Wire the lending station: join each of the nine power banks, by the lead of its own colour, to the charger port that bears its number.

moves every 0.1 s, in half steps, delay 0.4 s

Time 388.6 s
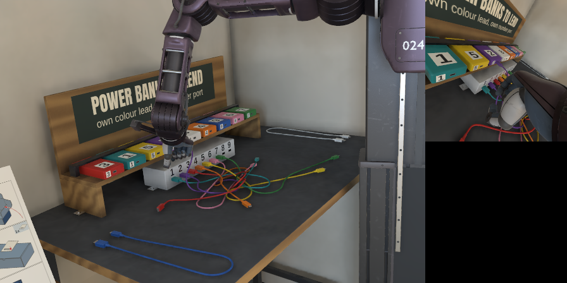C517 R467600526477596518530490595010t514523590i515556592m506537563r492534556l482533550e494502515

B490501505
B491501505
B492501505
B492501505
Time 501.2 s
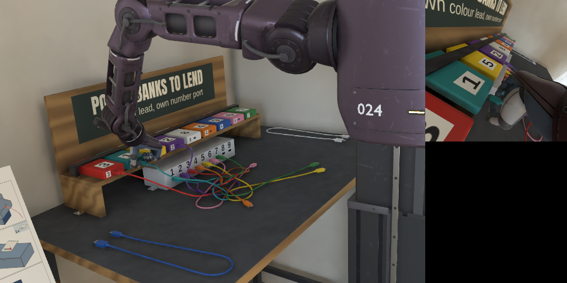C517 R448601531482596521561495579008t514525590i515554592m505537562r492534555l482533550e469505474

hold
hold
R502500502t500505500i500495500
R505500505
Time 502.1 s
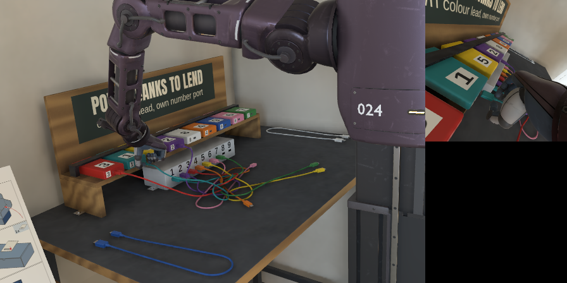C517 R451601530482596521561495579002t514528590i515550592m506537562r492534555l482533550e469505473

Rt501503498i501496497m500500499r500500499l500500499
Rt501506496i501494495m500500497r500500497l501500498
Ri501493496
Rt502508496i502492495m500500497l501500498
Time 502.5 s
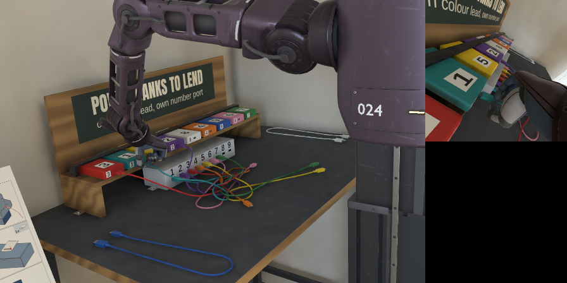C517 R451601530482596521561495579000t514529591i516546593m506537562r492534555l482533550e469505473

R500500498t501506497i501494496m500500497r500500498l501500498
R498498498t501505498i501494497r500500498
R491498497t501506497i500493496m500500497r500500498l500500498
R491498497t502507496i501492495r500500498l500500498
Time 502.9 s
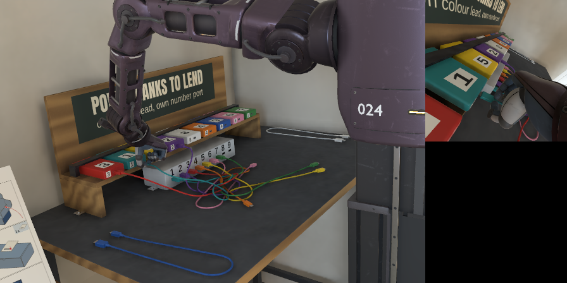C517 R451601530482596521561495579000t514529590i515546592m506537559r492534553l483533548e469505473

R490498498t502508496i502491495m500500498r500500498
R488500498t502509496i502490494m500500498r500500498l500501498
R488500498m500500498r500501498
Rt502510496i501488493m500501498
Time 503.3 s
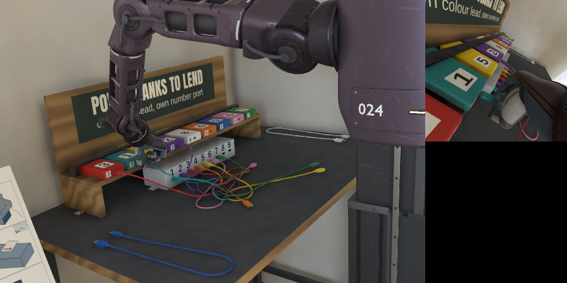C517 R451601530482596521561494579000t514530590i516546592m506537556r492534551l483533546e469505473

Rl500501499
Ri501488493r500501499
R486498500502498500500t502510494i502486491
R486496500510498497500t502511493i502485490l500501500
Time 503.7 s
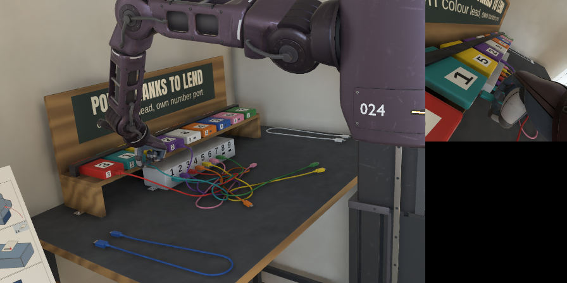C517 R451601529482596521562494578000t514532589i517546592m506537554r492534548l482534544e469505474

R486496500515498492500t503512493r499501499
R486498500511500492500
R484498498i504484489
R486498502
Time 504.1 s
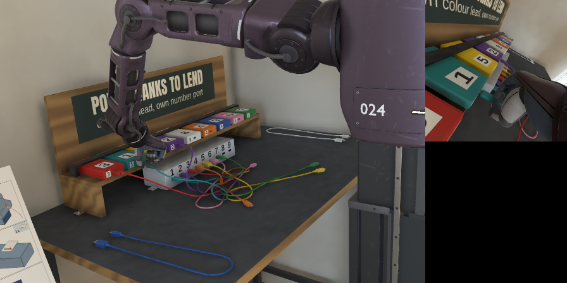C517 R450601529483596522561493579000t514532589i516546592m506538553r492535547l482534543e468506473

R489498506
R486496504
R484496500
hold
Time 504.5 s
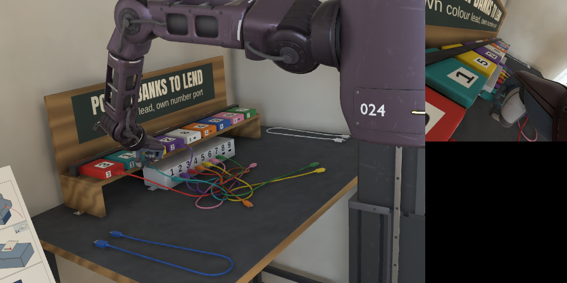C517 R450601529487595528561486578000t514533589i515546592m506538553r491536547l482535543e468508473

R486498502
hold
hold
R486498504491498507500
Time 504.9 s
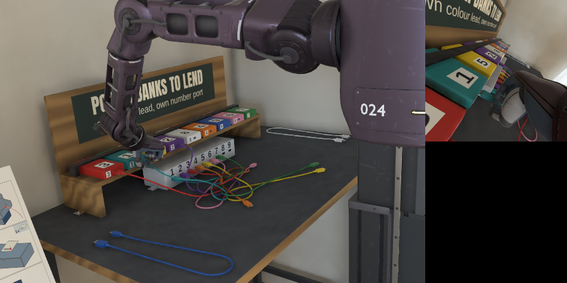C517 R450601529487595528561486578000t514533589i515546593m506538553r491536547l482535543e468507473

R484498504482498515500
R484498502479498519500
R482498501480498517500
R483498505493498505500
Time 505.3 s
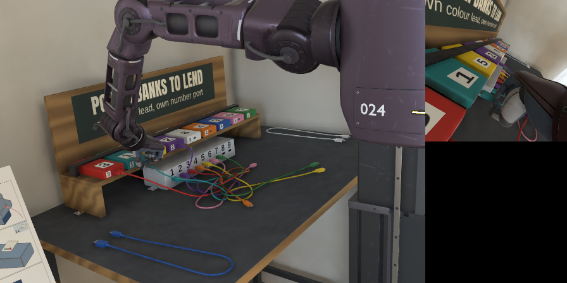C517 R450601529485596525562489578000t514533589i515546593m506538553r491536547l482535543e468507473

R485498508509498495500
R485498506517498489500
R484500500518498487500
R486498498518498487500
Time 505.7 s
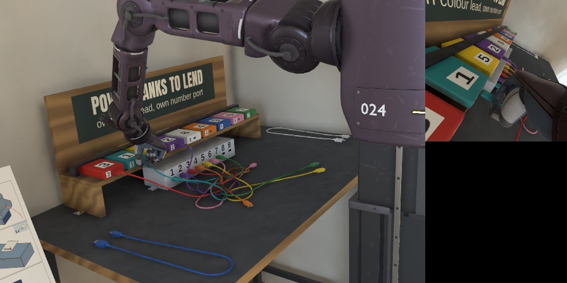C517 R450601529477596514562503578000t514533590i515546592m506538553r491536547l482535543e469504474

R486498498518498487500
R486500500520498485500
R488500502518498485500
R488500504502500500500
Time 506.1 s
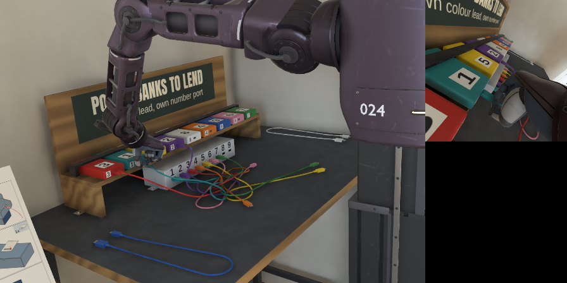C517 R449601529485595526561488578000t514533589i515546593m506538553r491536547l482535543e468507473

R490500503484498515500
R488498504484498515500
R488498504
hold
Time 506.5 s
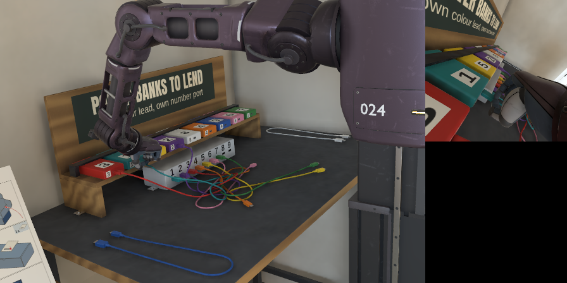C517 R449601529493594535560476576000t514533589i515546593m506538553r491536547l482535543e468510474

hold
R486500504507498495500
R486500504515498490500
R484500504513498492500
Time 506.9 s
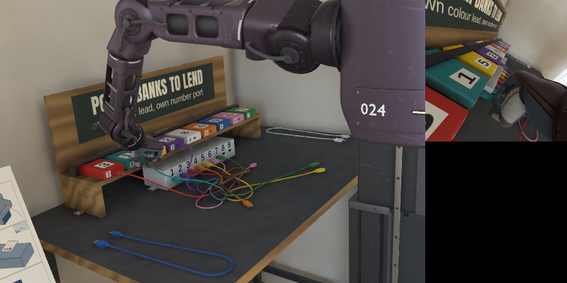C517 R449601529487595528561486578000t514533589i515546593m506538553r491536547l482535543e468508473

hold
R485500506
R487500508500498500500
R485500508
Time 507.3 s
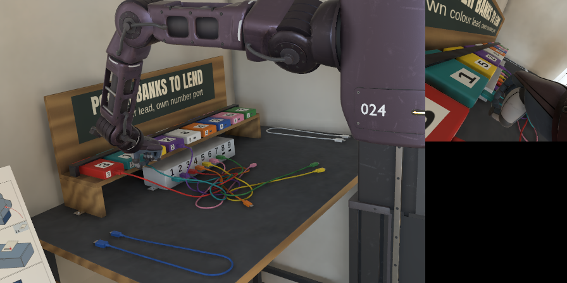C517 R449601529492594534560477576000t514533589i515546593m506538553r491536547l482535543e468510474

R485500506
hold
R485500508
hold
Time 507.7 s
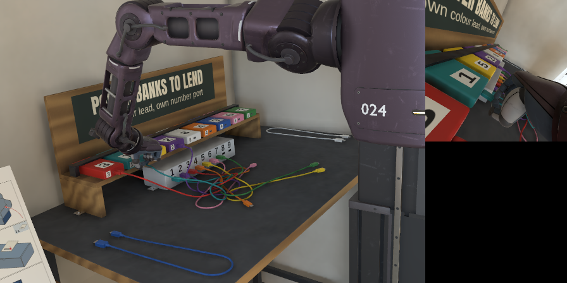C517 R449601529492594534560477576000t514533589i515546593m506538553r491536547l482535543e468511474

hold
R487500508t501506497i502492495
Rt500499500i500499500
R489500508t500498500i500502500
R491500507t500496500i499504500
R495502505t500490502i499512500m500499502r500500501l500500501
R498500502i499512499m500499506r501497503l500498504
R502496500t500494501i499510499m500498506r500498505l500499503
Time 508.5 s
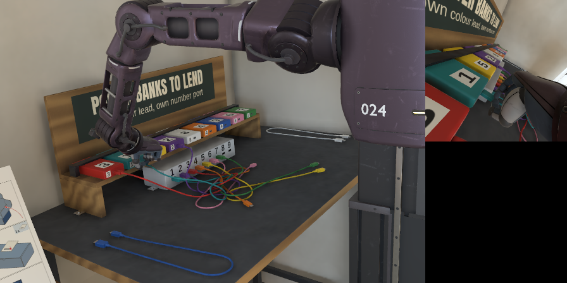C517 R450601529492594534560477576000t514532589i516546593m506538553r491536547l482535543e468510474

R509488493i499502499m500499506r500499503l501498505
R511486490496500501500i500498500m500500504r500500502
R509488493492500501500r500501503
R507490495484502500500m500501502
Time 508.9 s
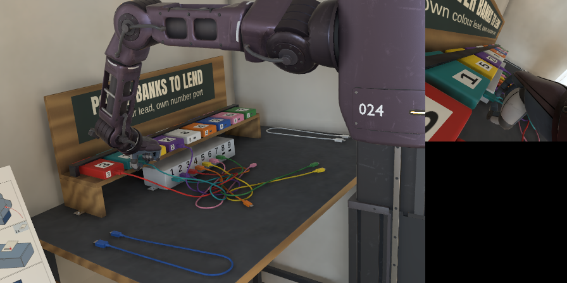C517 R449601531492594534560477577010t514523591i514557592m506537556r492534549l482534545e468510473

R509488493478502501500i500499500r500500503l500500501
R513486492474502504500l500500501
R513484490474502504500
R511488492480502503500r500500501
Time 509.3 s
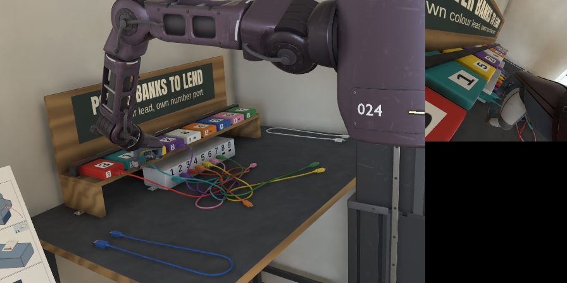C517 R450599529491595531560481578011t514523590i514557591m506536561r492534553l482533549e468506472

R507494495486502502500
hold
R502498498
hold
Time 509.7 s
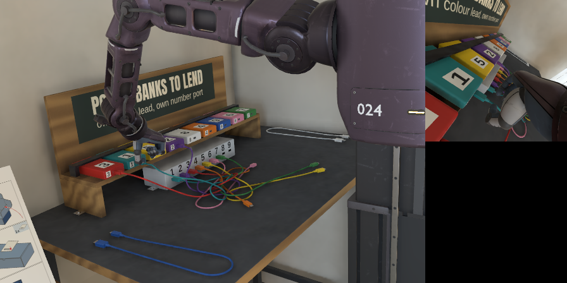C517 R452596527489599513561496579011t514523590i514556591m506537562r492534555l482533550e470499473

hold
hold
hold
R511492490497500496500
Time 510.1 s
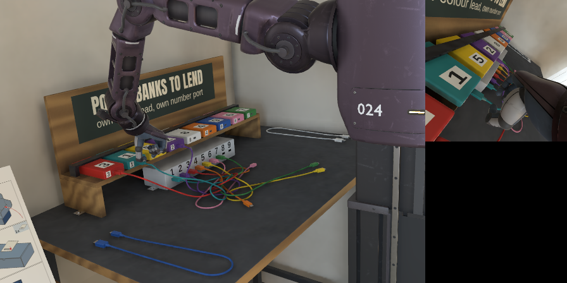C517 R453596527489599509562500579011t514523590i514556591m506537562r492534555l482533550e471499474

R521484481495500493500
R532476473492500489500
R540474468490500487500
R536476470490500489500
R525482478493500491500
R513492490
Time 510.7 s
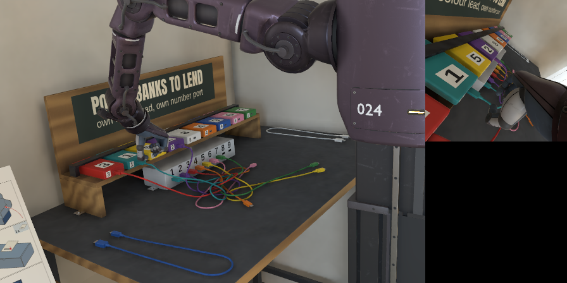C517 R456594524492600506562500579011t514523590i514556591m506537562r492534555l482533550e472494473

R505498495
hold
hold
hold
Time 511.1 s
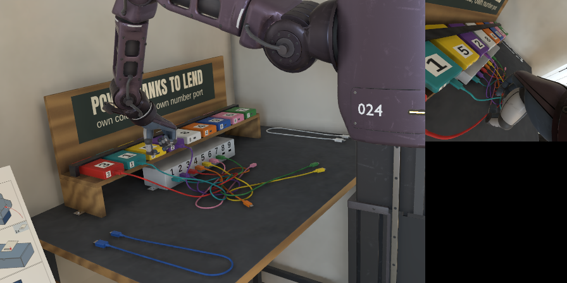C517 R462590519499600500562500579011t514523590i514556591m506537562r492534555l482533550e474490472

B499500499
B493498493
B482494482
B470491470
B458488459
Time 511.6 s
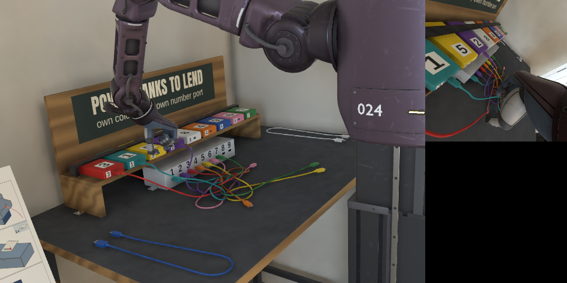C517 R462590519500600500562500578011t514523590i514556591m506537562r492534555l482533550e474489473

B449485450
B444484444
B441484441
B441484441
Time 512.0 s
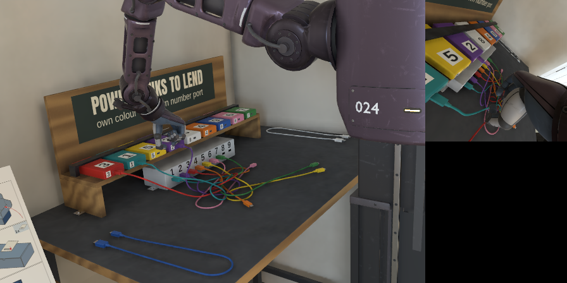C517 R471590535500600501567500574011t514523590i514556591m506537562r492534555l482533550e482490493

B444485444
B449486449
B458488458
B468490468
